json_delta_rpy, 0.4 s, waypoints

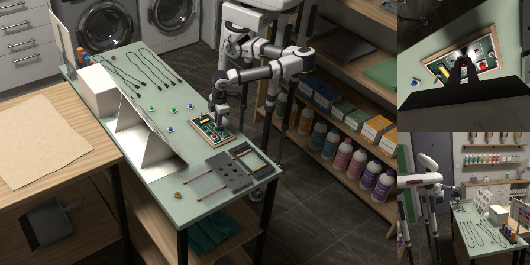R 556 126 53, 0 -1 -100, 52 86 -1, 15. Base. Camera 1744 911 1287, -59 -44 -68, -61 79 2

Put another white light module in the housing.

{"arm": {"position": {"x": 0.3, "y": -0.9, "z": 1.8}, "rotation": {"roll": -0.1, "pitch": 0.2, "yaw": 14.0}, "grip": 0.00}, "base": {"forward": 0.1, "left": 0.1, "turn_left": 0.0}}
